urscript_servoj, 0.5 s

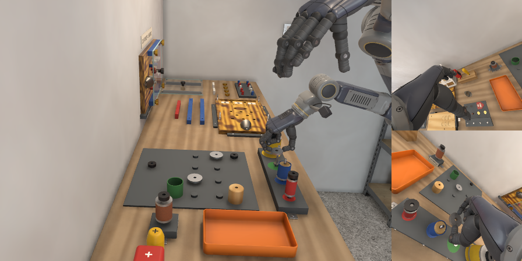R joints 13 -23 -6 127 -4 -67 3, 345 -236 108, 0 -1 -100, 98 -21 0, 19, tips 17 23 107, 17 69 108, 6 45 64, -10 43 57, -22 42 52. L joints -59 92 53 97 -74 -97 -33, 505 106 459, 0 0 -100, -100 0 0, 96, tips 15 12 123, 21 -106 124, 4 -106 125, -13 -107 122, -28 -104 102. Torso joints 735. Base. Camera 821 569 574, -24 -88 -41, -97 24 4
servoj([0.2353, -0.4045, -0.0968, 2.2234, -0.0777, -1.1707, 0.0534]) # right
rq_move(205) # right
set_thumb([0.017, 0.023, 0.107]) # right
set_index([0.017, 0.069, 0.108]) # right
set_middle([0.006, 0.045, 0.064]) # right
set_ring([-0.010, 0.043, 0.057]) # right
set_little([-0.022, 0.042, 0.052]) # right
servoj([-1.0226, 1.6130, 0.9177, 1.6899, -1.2997, -1.6885, -0.5690]) # left
rq_move(0) # left
set_thumb([0.015, 0.012, 0.123]) # left
set_index([0.021, -0.106, 0.124]) # left
set_middle([0.004, -0.106, 0.125]) # left
set_ring([-0.013, -0.107, 0.122]) # left
set_little([-0.028, -0.104, 0.102]) # left
set_torso([0.735])
set_base([0.000, 0.000, 0.0000])

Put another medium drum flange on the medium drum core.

servoj([0.2024, -0.5028, -0.1730, 2.2655, -0.1602, -1.1254, 0.1209]) # right
rq_move(245) # right
set_thumb([0.017, 0.026, 0.106]) # right
set_index([0.017, 0.065, 0.107]) # right
set_middle([0.006, 0.044, 0.066]) # right
set_ring([-0.010, 0.042, 0.059]) # right
set_little([-0.021, 0.041, 0.053]) # right
servoj([-1.0217, 1.6126, 0.9188, 1.6886, -1.2987, -1.6875, -0.5683]) # left
set_base([0.000, 0.000, 0.0001])
